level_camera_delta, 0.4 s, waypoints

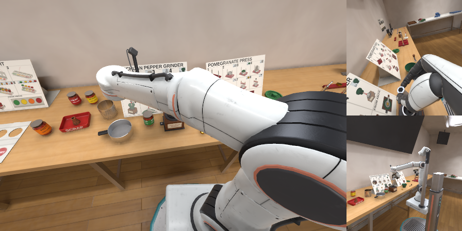R 1 381 495, 14 69 71, 98 1 -19, 7, tips 21 47 176, 22 85 178, 9 64 89, -14 61 79, -31 60 72. Base. Head -1 48. Camera 1426, 0 74 67, 100 0 0

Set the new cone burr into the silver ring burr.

R500515499500500500493t501513496i502487496m500500500r500500500l501500500 B500500500
